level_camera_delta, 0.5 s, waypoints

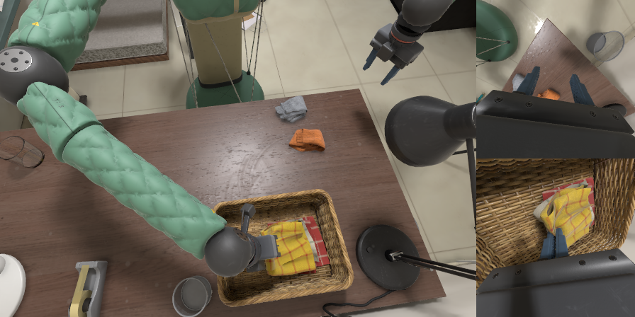R 70 669 32, 46 89 6, 88 -46 11, 4. L 402 557 514, 0 100 0, 57 0 -82, 60. Base. Camera 740, -1 92 40, 100 1 0

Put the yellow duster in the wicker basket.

R496508500499500506496 L500500500500500500500 B500500500
